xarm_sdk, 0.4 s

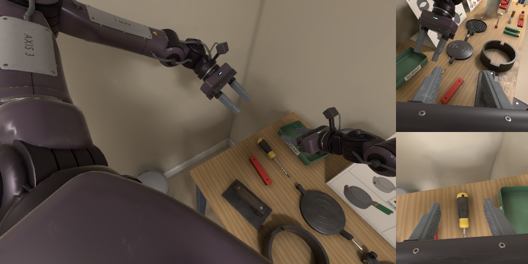R 625 4 1049, 33 66 -67, 89 -45 0, 60. L 514 179 1190, 1 -89 -46, -100 -1 0, 55. Base. Camera 116 45 1589, 47 35 -81, 60 -80 0
right.set_servo_cartesian([624.9, 4.4, 1049.3, 179.8, -47.8, 63.5])
right.set_gripper_position(461)
left.set_servo_cartesian([513.6, 179.4, 1189.6, -179.8, -62.7, -89.8])
left.set_gripper_position(422)
base.move(0.0, 0.0, 0.0)

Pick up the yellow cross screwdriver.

right.set_servo_cartesian([624.5, 4.4, 1014.9, 179.8, -47.8, 63.6])
left.set_servo_cartesian([513.4, 179.2, 1155.5, -179.8, -62.6, -89.7])
